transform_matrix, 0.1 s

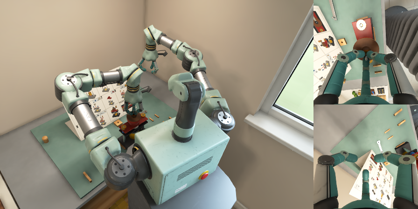R 644 -245 282, 0 0 -100, -60 80 0, 43, tips 0 -29 133, 26 15 133, -25 15 133. L 413 -17 228, 1 -1 -100, -86 -51 0, 7, tips 0 11 145, 10 -5 145, -11 -6 146. Base. Camera -292 333 986, 61 -43 -67, -52 -85 6
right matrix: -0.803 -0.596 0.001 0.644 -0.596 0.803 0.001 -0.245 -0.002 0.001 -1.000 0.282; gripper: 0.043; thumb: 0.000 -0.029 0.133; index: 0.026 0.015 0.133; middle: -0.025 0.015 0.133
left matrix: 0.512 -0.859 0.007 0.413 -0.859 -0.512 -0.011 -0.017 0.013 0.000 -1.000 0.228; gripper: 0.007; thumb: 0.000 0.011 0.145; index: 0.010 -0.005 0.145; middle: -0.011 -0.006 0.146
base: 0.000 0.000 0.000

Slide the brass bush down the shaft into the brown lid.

right matrix: -0.803 -0.596 0.000 0.645 -0.596 0.803 0.003 -0.245 -0.001 0.002 -1.000 0.281; middle: -0.026 0.015 0.133
left matrix: 0.511 -0.860 -0.002 0.412 -0.860 -0.511 -0.008 -0.016 0.006 0.005 -1.000 0.212; gripper: 0.000; thumb: 0.000 0.004 0.141; index: -0.002 0.001 0.139; middle: 0.003 0.001 0.139
